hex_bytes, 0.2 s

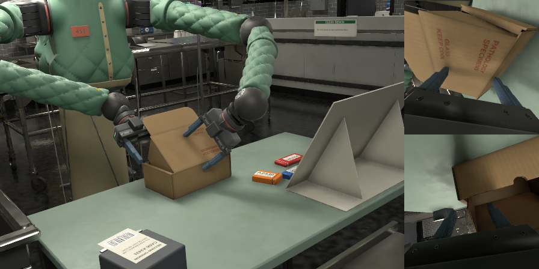R -171 402 1182, 54 56 -63, 78 -5 62, 70. L -39 395 1185, -72 64 25, 45 72 -53, 101. Base. Camera 504, -2 28 96, 100 6 0

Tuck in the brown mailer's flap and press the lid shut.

8048008048008008005C880080080080080080013D800800800
